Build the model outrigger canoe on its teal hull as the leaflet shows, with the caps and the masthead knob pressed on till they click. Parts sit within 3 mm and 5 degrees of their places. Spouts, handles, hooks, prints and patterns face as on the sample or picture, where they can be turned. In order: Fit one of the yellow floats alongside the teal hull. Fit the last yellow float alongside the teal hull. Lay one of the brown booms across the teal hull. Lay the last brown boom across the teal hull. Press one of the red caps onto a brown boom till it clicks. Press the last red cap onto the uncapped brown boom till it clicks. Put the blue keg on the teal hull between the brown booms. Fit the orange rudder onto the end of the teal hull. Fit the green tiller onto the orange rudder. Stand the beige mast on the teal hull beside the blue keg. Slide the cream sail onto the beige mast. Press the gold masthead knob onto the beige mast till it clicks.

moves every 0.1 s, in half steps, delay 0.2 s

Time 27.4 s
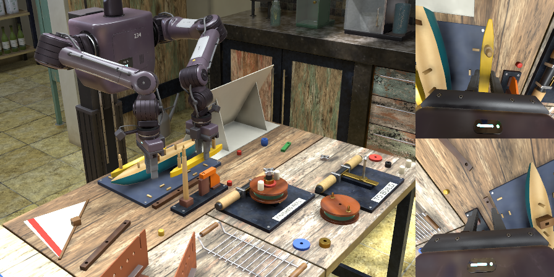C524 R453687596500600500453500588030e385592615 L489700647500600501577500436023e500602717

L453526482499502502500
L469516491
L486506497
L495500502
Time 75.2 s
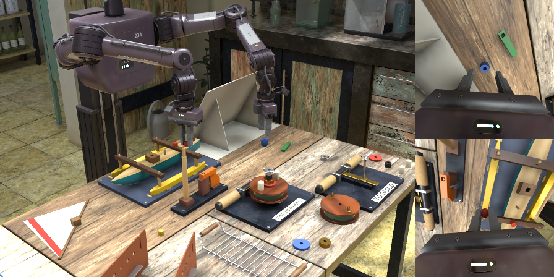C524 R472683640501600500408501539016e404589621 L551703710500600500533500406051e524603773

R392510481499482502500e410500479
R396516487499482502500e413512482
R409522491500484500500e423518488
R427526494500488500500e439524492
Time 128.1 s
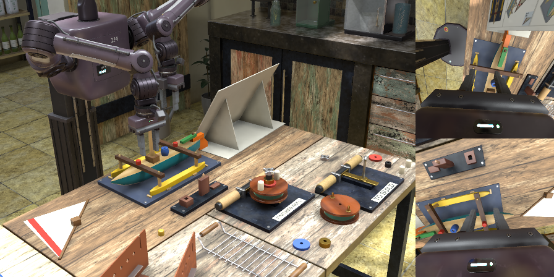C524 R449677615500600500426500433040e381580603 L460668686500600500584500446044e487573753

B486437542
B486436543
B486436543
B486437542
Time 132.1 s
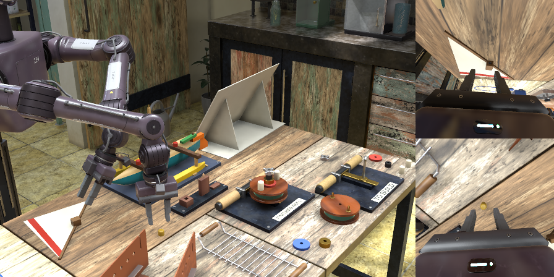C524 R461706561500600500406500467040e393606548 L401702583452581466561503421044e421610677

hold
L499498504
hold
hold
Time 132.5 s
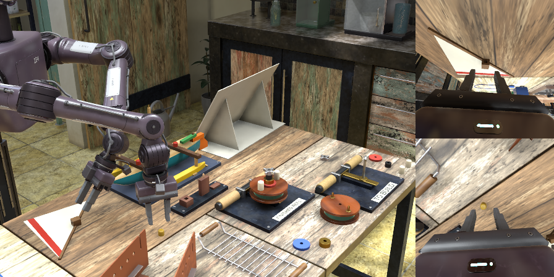C524 R461706561500600500406500467040e393606548 L400704580450579464559500419044e419613674

L496506499
R497498501500502500500 L493514497
L486524492
R497498503500500500500 L483530489500498500500
L479532488
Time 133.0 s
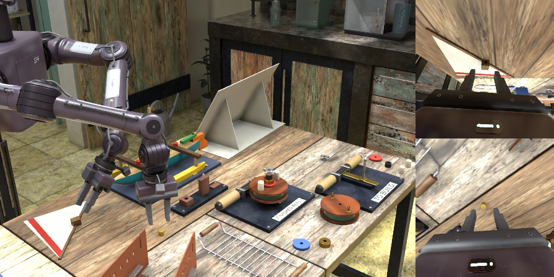C524 R461706561500600500406500467040e393606548 L400705579450579464559500419044e419615673

L481528489
L488518493
L491510496
hold
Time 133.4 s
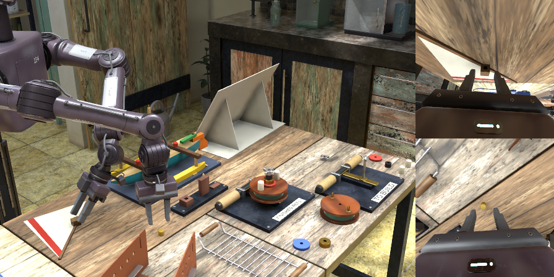C524 R461706561500600500406500467040e393606548 L396713576450579464560500420044e417620669

hold
L499498504500500500460
L499498504500500500460
L499498504500500500460
L499498502498500499460
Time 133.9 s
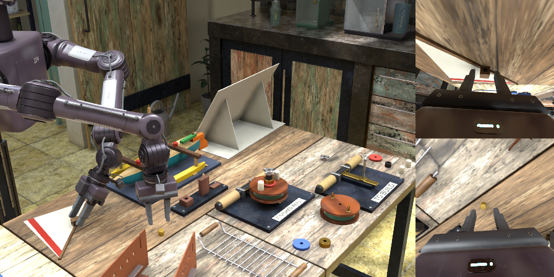C524 R461706561500600500406500467040e393606548 L395714575451579463560500420044e417621668

hold
hold
hold
hold
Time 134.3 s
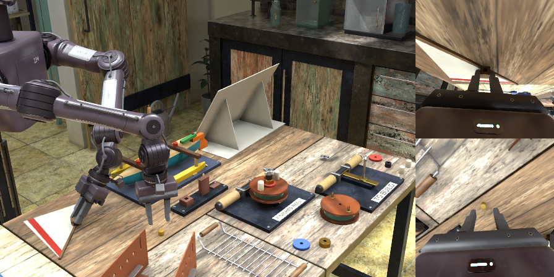C524 R461706561500600500406500467040e393606548 L395714575451579463560500420021e417621669

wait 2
L497490503
L499480504
L502464505497502497500e506474507
L506446507495506492500e509458510
L517426511488508481500e513438528
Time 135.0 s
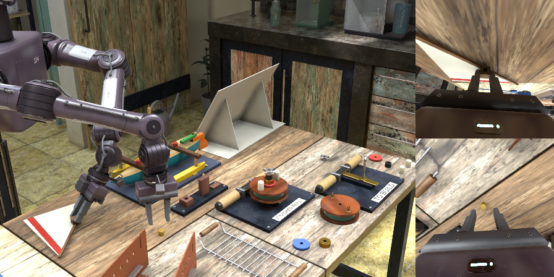C524 R461706561500600500406500467040e393606548 L396711576451579463560499420021e418618670

L526412516483512472500
L534400523480518463500
L540392526478522455500
L541392526482524452500
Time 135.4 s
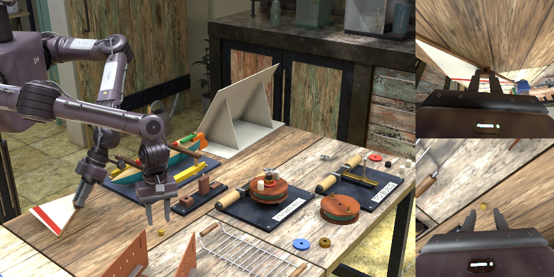C524 R461706561500600500406500467040e393606548 L400694578462582458551481416021e420601679

L541392526484524451500e479402544
L545396528485524449500e472406547
L551404534487524450500e468418550
L562418547491524450500
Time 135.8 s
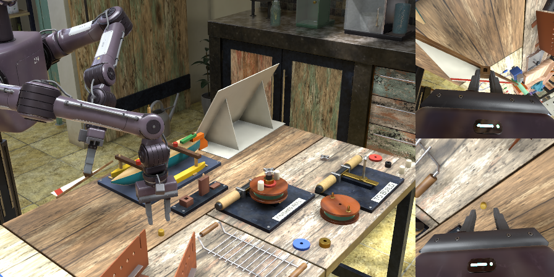C524 R461706561500600500406500467040e393606548 L409673583482586452528457414021e418585688

L573432555494522448500
L583446563496522447500
L588458572501522447500
L589464576503522446500e468470556
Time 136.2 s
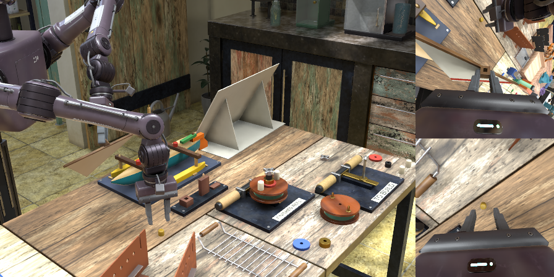C524 R461706561500600500406500467040e393606548 L425654594510584446488447416021e408566704

L584466579505520446500e466474556
L568470587508518450500e469482561
L547476597509516452500e476502576
L524484605511514455500e487534604
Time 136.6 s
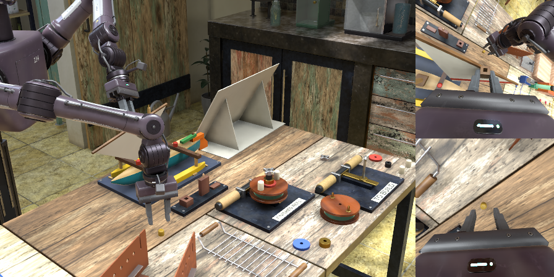C524 R461706561500600500406500467040e393606548 L444646611534576445455461419021e401560718

L507492612513512460500e491562621
L499494604512510464500e485570614
L494496590511508470500e475564595
L493498564510506480500e479554567
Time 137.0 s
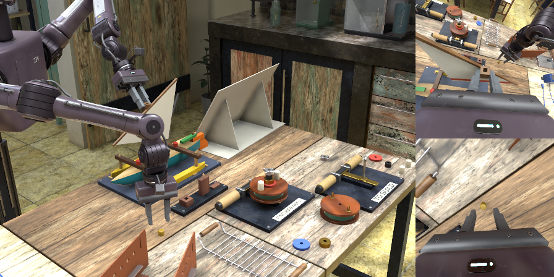C524 R461706561500600500406500467040e393606548 L449643634552567446438486423021e396571743

L494498538507502488500e488542543
L497500518503500493500
hold
hold
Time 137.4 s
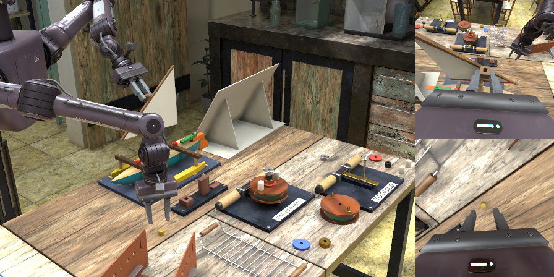C524 R461706561500600500406500467040e393606548 L448643646559562448435499424021e392580754

hold
hold
hold
L495502502
L494506504
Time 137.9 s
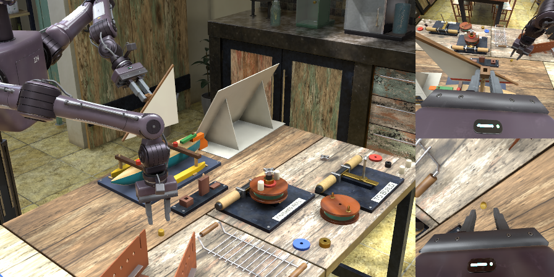C524 R461706561500600500406500467040e393606548 L448643646560561448435500424021e392580754

L494506504
L497504503
L497504501
L497506501
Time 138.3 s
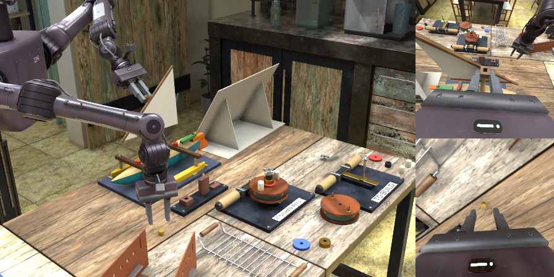C524 R461706561500600500406500467040e393606548 L447644647560561448435500424021e392581755

L497508501
L497508501
L497510501
L497510501
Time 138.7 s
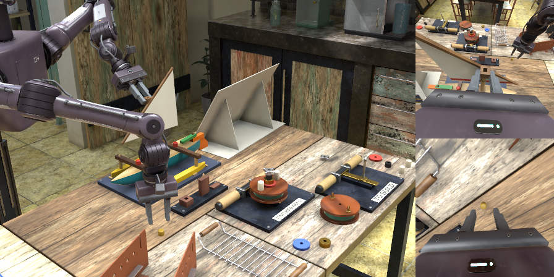C524 R461706561500600500406500467040e393606548 L447646647559562448435500424021e392582755

L498510499
L498510499
L497508501e509512499
L496508500e509514499
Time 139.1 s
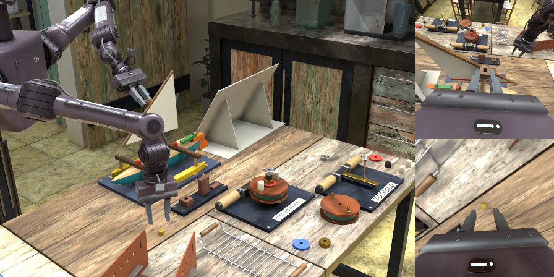C524 R461706561500600500406500467040e393606548 L447649647559562448435500424021e393583754

L496510500e510512497
L496510499e510510497
L496510499e509512499
L496510500
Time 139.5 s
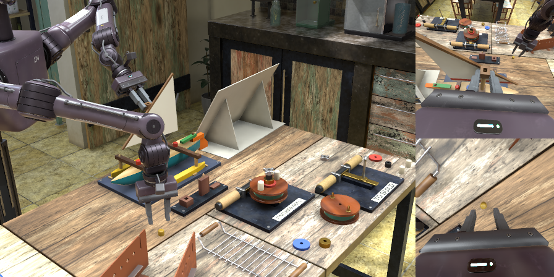C524 R461706561500600500406500467040e393606548 L447651647560562448435500424021e395586755

L497508501
L497508501
L498510499
L498510499
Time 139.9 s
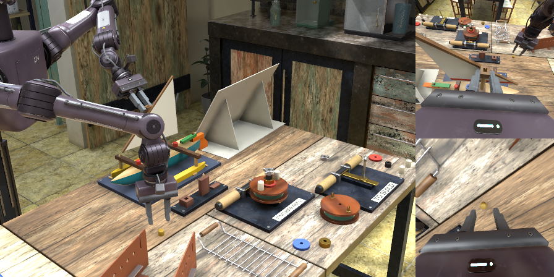C524 R461706561500600500406500467040e393606548 L447653647560561448435500424021e396588755

L497506501
L497502501
hold
hold
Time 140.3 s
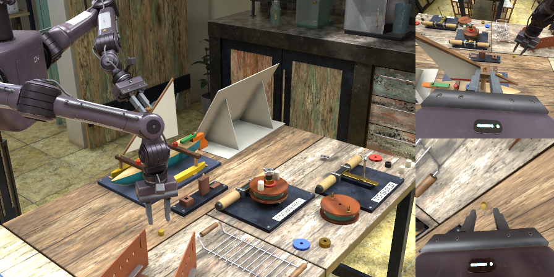C524 R461706561500600500406500467040e393606548 L447655647560561448435500424021e396588755

L498500499500500500514
L498498499
hold
hold
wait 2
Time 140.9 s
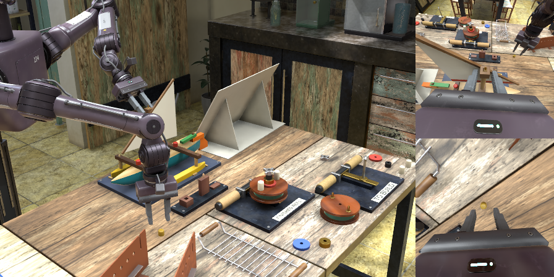C524 R461706561500600500406500467040e393606548 L447655647560561448435500424035e396588755

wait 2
R500506500
R500514500
R500524500
R502532501
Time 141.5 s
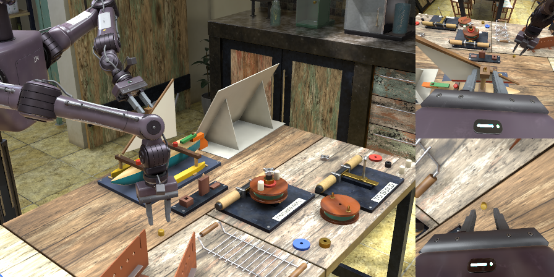C524 R461707561500600500406500467040e394607549 L447655647560561448435500424035e396588755

R502534501
R498532499
R498520499
R497510501
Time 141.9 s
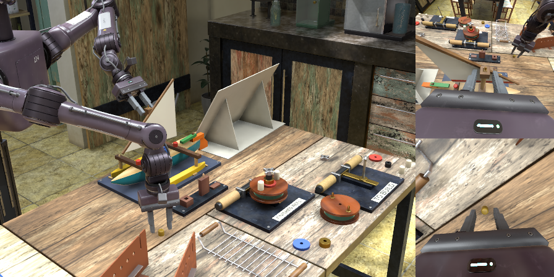C524 R462715561500600500406500467040e395612551 L447655647560561448435500424035e396588755

R497502501
hold
R496498500500500500460
hold
R498498499
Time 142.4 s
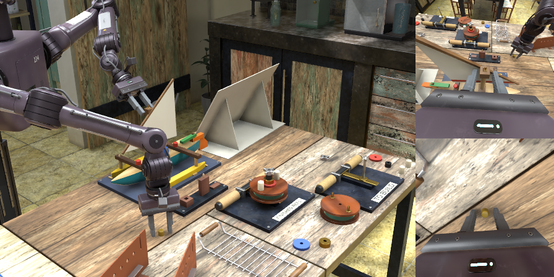C524 R462716561500600500406500467040e395613551 L447655647560561448435500424035e396588755

hold
hold
hold
hold
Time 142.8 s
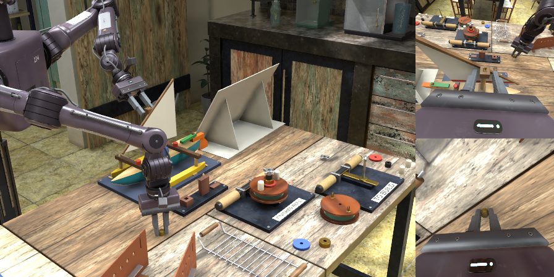C524 R462716561500600500406500467017e395613551 L447655647560561448435500424035e396588755

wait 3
R496500499
hold
hold
R496492499 L492494504
R496482500 L488488508
R495466509501504498500 L481480516
R493454519501508498500 L475476527503500503500
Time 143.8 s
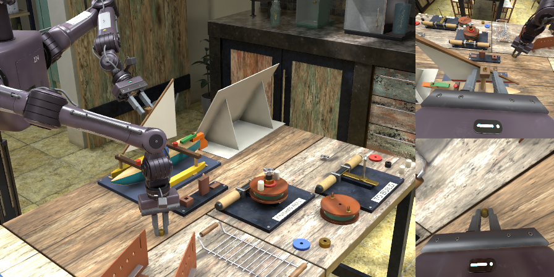C524 R462716561500600500406500467016e395612551 L446655647560561448435500424035e396588755

R487442536502512501500 L479478545507500509500
R482432553499518502500 L490486560514500514500
R480428571499524502500 L508502580521500523500
R478428581500528500500e502468511 L524514596529500532500e481496510
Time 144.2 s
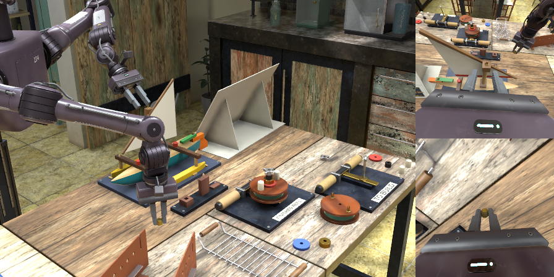C524 R460705567500600500403500474016e393606548 L442650655557566451435500424035e386590763

R477424583500530500500e505452521 L531520606533500538500e498482495
R479420580502530501500e505436532 L534522609535498539500e514470480
R481414574502530501500e502426539 L530522601533498536500
R482408566502532501500e499426542 L526516585529500530500
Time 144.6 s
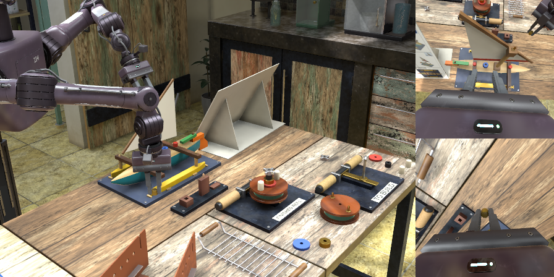C524 R456688584501600500400501495016e393595551 L448653677538586467434499424035e384588763

R483404562500532500500e495428547 L518510560521500523500
R486404561499532502500e493432553 L511506538514500514500
R487412568501530503500e493438559 L504502518
R486422578502530501500e493446564
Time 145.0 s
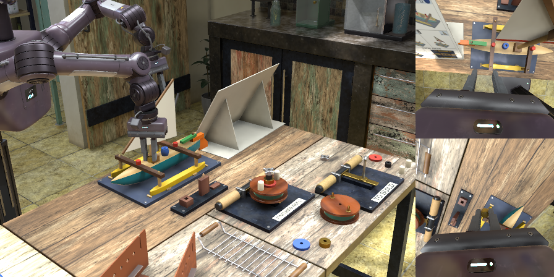C524 R453668599500600500402501519016e391578560 L453657693518597483435499424035e389583758

R486436589500532500500e497460570
R487446598500532500500e500466579
R487454602500530500500e501476582
R487458602502530501500e499480583
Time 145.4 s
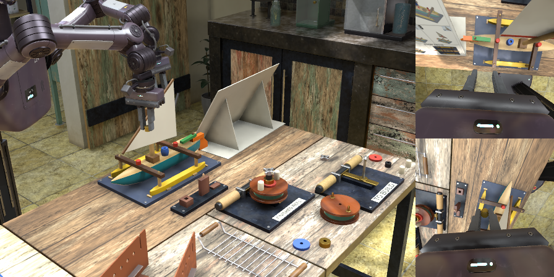C524 R450652618500600500409500542016e389568575 L453657695517597485435500424035e389583758

R486462593502528501500e496488578
R488466577501522498500e495492571
R490476554501516498500e493492553
R494484534500510500500e495496537
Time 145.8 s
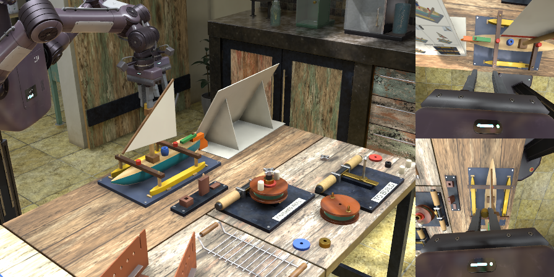C524 R448643639500600500420500560016e388564592 L454657695517597485435500424035e389583757

R495492513502504501500e500502522
R497498501
hold
hold
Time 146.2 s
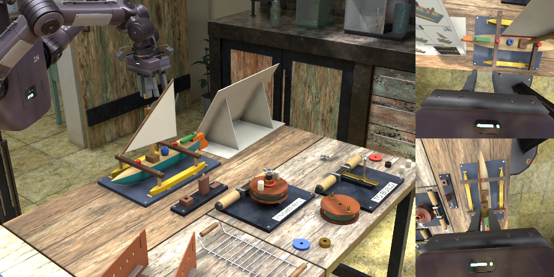C524 R447640646500600500424500565016e387563596 L453657695517597485435500424035e389582757

hold
hold
hold
hold
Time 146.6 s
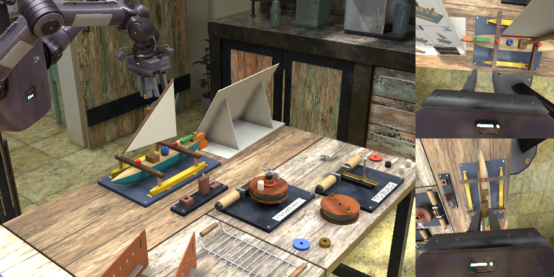C524 R447640646500600501424499565016e387563596 L454657695517597485435500424035e389583757

R498500495 L498498495
hold
hold
hold
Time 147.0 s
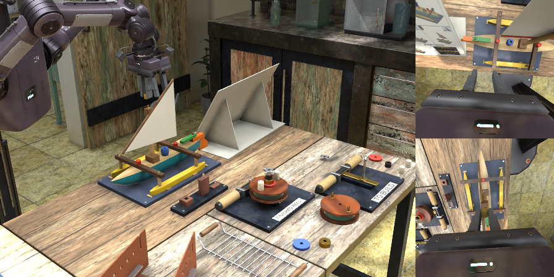C524 R447641646500600501424499565016e387563596 L454657694517597485435500424035e389582757

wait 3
R496502499
R496506499
R498508499
R498510499
R497510501498500499500
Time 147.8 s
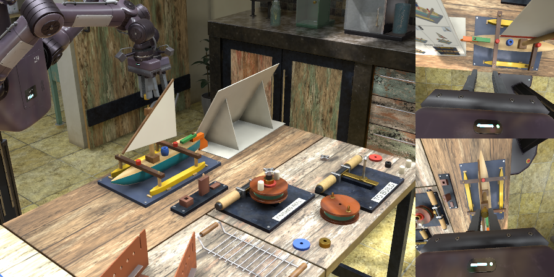C524 R447642646500600501424499565016e387563596 L454657694517597485435500424035e389582757

R497510501
R498510499
R498510499
R498506499
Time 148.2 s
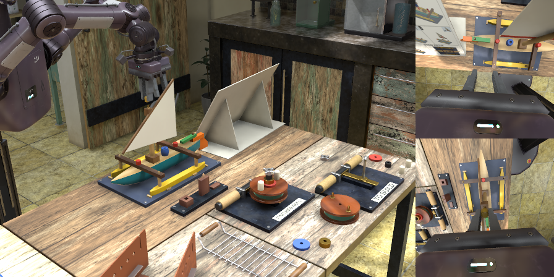C524 R447644647500600500424500565016e388565596 L454657694517597485435500424035e389582757

hold
R496502499
R496508499
R497510497
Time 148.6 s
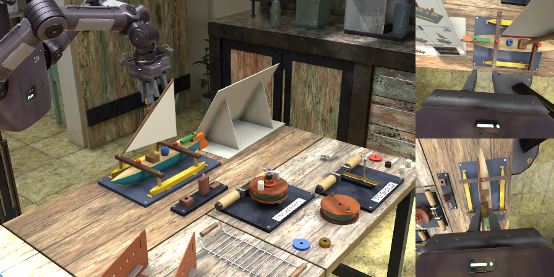C524 R448645647500600500424500565016e389565596 L454657694517597485435500424035e389582757

R497510497
R497510497
R496510499
R496508499
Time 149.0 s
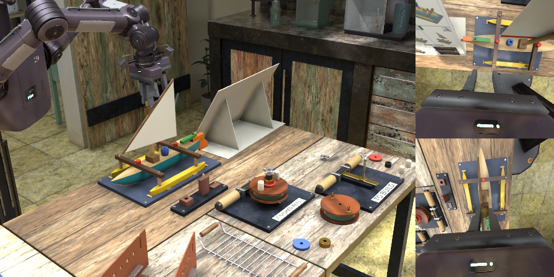C524 R448648647500600500424500565016e390566596 L454657694517597485435500424035e389582757

R496506499
hold
L498500499
hold
